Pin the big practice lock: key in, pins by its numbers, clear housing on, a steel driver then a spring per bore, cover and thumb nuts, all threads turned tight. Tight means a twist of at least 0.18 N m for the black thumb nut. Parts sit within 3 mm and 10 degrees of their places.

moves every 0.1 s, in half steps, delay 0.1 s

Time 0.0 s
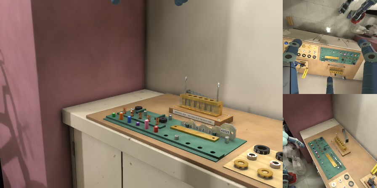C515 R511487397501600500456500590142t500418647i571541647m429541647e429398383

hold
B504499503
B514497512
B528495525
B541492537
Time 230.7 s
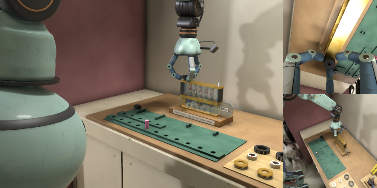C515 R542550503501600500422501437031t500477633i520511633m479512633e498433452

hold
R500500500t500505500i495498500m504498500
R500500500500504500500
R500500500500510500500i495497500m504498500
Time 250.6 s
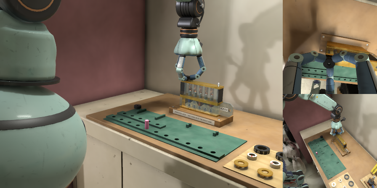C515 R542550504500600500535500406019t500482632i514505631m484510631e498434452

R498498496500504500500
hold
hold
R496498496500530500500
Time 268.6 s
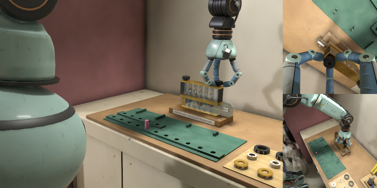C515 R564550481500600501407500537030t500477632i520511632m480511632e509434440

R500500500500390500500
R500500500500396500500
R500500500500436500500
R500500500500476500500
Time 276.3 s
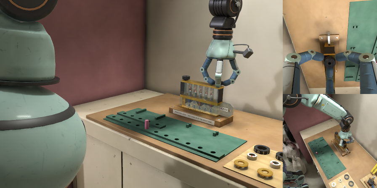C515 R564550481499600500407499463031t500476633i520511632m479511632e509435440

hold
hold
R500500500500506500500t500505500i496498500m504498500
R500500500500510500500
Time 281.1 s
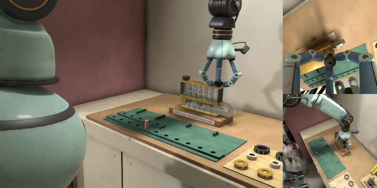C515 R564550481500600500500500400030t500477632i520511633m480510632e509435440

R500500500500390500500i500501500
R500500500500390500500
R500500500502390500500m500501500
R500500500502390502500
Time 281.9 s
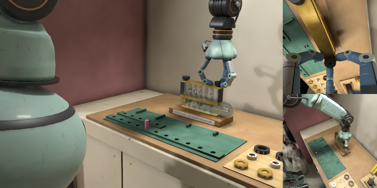C515 R564550481500600500600500507031t500476633i520512633m480512633e509434440

R500500500500390500500
R500500500500388500500
R500500500500390502500
R500500500500388502500
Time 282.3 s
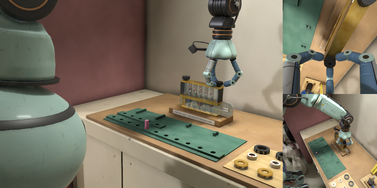C515 R564550481500600500562500578031t500476633i520512633m480512633e509435440

R500500500502390500500
R500500500502390500500
R500500500500388500500
R500500500500390500500
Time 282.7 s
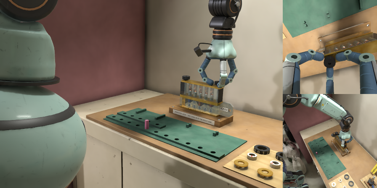C515 R564550481500600500485500599031t500476633i520512633m480512633e509435440

R500500500500390500500
R500500500500390500500
R500500500500390502500
R500500500502388502500
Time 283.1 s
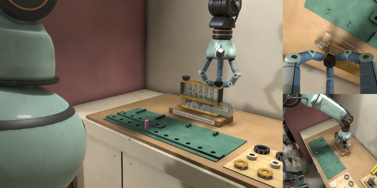C515 R564550481500600500417500555031t500476633i520512633m480512633e509435440

R500500500502390500500
R500500500502390500500
R500500500500398500500
R500500500500434500500
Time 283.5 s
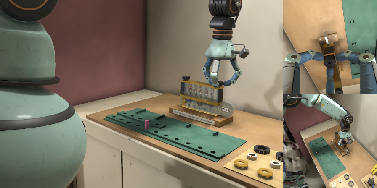C515 R564550481500600500403500477031t500476633i520512633m480512633e509435440

R500500500500476500500
R500500500
hold
R500500500500502500500t500505500i496497500m504497500
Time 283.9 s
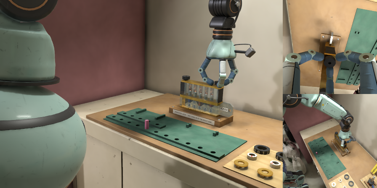C515 R564550481500600500409500459031t500476633i520512633m480512633e509435440

R500500500500506500500
R500500500500510500500t500505500i495497500m504498500
R500500500500514500500t500499500i495497500m505498500
R500500500500526500500t500500499i498499499m502499499
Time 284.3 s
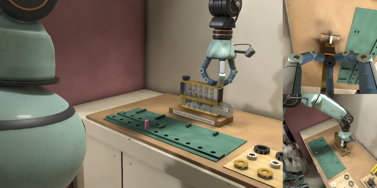C515 R565550481500600500407500464023t500480633i517510633m483510633e509435440

R500500500500558500500t500504497i494497495m505497496
R500500500500592500500t500508495i490495492m509494493
R500500500498608500500t500508495i489495492m510493492
R500498500498610500500t500507496m510493493
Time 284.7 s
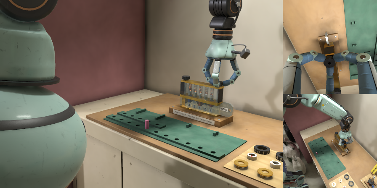C515 R564550481500600501400500503021t500481632i516508632m484509632e509435440

R500498500498610498500i490496494
R500498500500610498500
R500498500500610500500
R500498500500610500500
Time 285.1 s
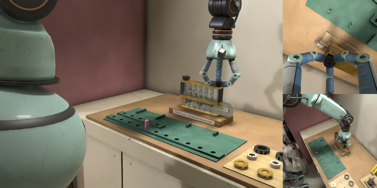C515 R564550481500600500443500582021t500481632i515509631m484509632e509435440

R500498500498610500500
R500498500498610500500
R500498498500610500500
R498498498500610500500
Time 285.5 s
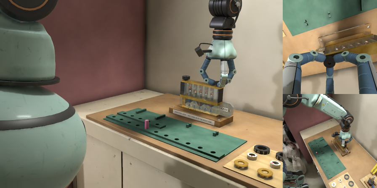C515 R565550481500600500521500598021t500481632i515509631m484509632e509435440

R498498500498610500500
R498498500498610500500
R498498498500610498500
R498498498500610498500
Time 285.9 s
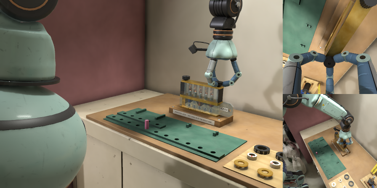C515 R565550481499600500586500551021t500481632i515509631m484509632e509435440

R498498500498610500500
R498498500498610500500i491494495m510492493
R498498500500610500500
R498498500500610498500
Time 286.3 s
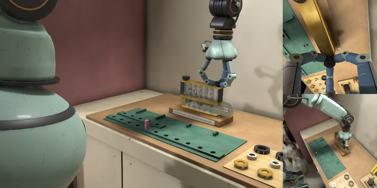C515 R565550481500600500596500471021t500481632i515509632m484509632e510435440

R498498500498610498500
R498498500498612500500
R498498502500612500500
R498498502500610500500
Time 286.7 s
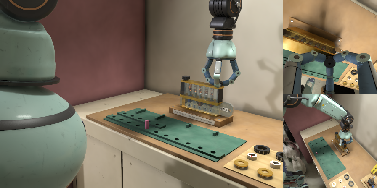C515 R565550481499600500543500410021t500481632i516508632m484509632e510435440

R498498502500608498500
R498498502498610498500
R498498502498610500500
R498498502500604500500
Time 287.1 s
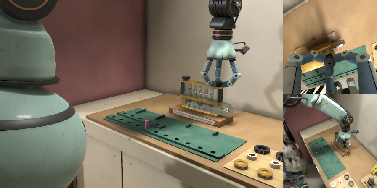C515 R565550481500600500464500407021t500481632i516508632m485509632e509435440

R500498502500566500500
hold
hold
hold
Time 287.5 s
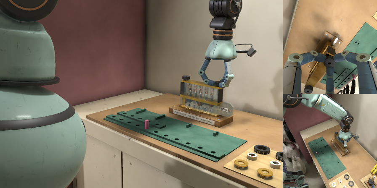C515 R564550481499600500430500428021t500481632i516508632m485509632e510435440

R500498502500494500500t500503498i495498497m505496496
R500498502500490500500t500499500i499500500m501500500
R500498502500484500500t500498500i502501500m498501500
R500498502500474500500t500496500i503502500m497502500
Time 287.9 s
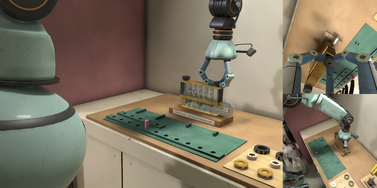C515 R565550481499600500434500425023t500480632i517509633m484509633e509435440

R500500500500442500500
R500500500502408500500t500498500
R500500500502392500500i501500500
R500500500500390500500i501500500m499501500
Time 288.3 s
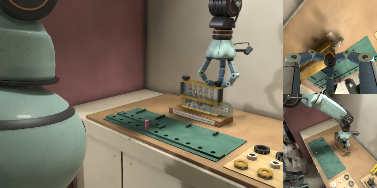C515 R565550481500600501479501402029t500477632i519511633m481511632e509435440

R500500500500390500500m499501500
R500500500500388502500i501501500
R500500498502388502500m499500500
R500500498502390500500
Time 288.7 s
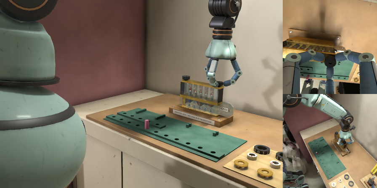C515 R564550481500600500558500418030t500476632i520511633m480512633e509435440

R500500500502390500500
R498500502500388500500
R500500500500388500500
R500500500500388500500
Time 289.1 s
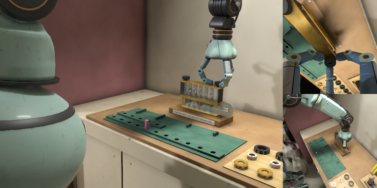C515 R564550481500600500599500487031t500476632i521512633m480512633e509434440

R500500500500390502500
R500500500500390502500
R500500500502390502500
R500500500502388500500
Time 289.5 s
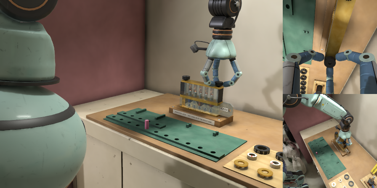C515 R564550481500600500577500564031t500476632i521512633m480512633e509435440

R500500500502390500500
R500500500500390500500
R500500500500388500500
R500500500500390500500
